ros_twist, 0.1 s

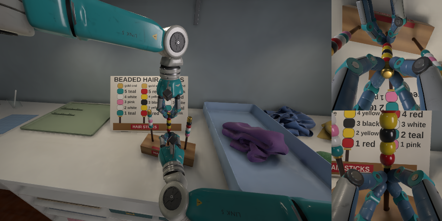R 489 -11 98, 100 7 0, 5 -71 -70, 4, tips 0 -8 121, 9 0 122, 0 9 122, -9 0 122. L 499 -12 196, 0 0 -100, -64 77 0, 12, tips 0 14 123, 13 0 122, 0 -12 122, -12 0 123. Base. Head 0 30. Camera 167 0 402, 87 0 -50, 0 -100 0

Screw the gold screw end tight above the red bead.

right_twist: {linear: {x: 0.000, y: 0.000, z: 0.000}, angular: {x: 0.00, y: 0.00, z: 0.00}}
right_gripper: {position: 0.007}
right_thumb: {thumb_x: 0.000, thumb_y: -0.011, thumb_z: 0.001}
right_index: {index_x: 0.011, index_y: 0.000, index_z: 0.001}
right_middle: {middle_x: 0.000, middle_y: 0.011, middle_z: 0.001}
right_ring: {ring_x: -0.012, ring_y: 0.000, ring_z: 0.001}
left_twist: {linear: {x: 0.000, y: 0.000, z: 0.000}, angular: {x: 0.00, y: 0.00, z: 0.00}}
left_gripper: {position: 0.000}
left_thumb: {thumb_x: 0.000, thumb_y: 0.000, thumb_z: 0.000}
left_index: {index_x: 0.000, index_y: 0.000, index_z: 0.000}
left_middle: {middle_x: 0.000, middle_y: 0.000, middle_z: 0.000}
left_ring: {ring_x: 0.000, ring_y: 0.000, ring_z: 0.000}
cmd_vel: {linear: {x: 0.000, y: 0.000}, angular: {z: 0.00}}
head: {pan: 0.00, tilt: 0.00}
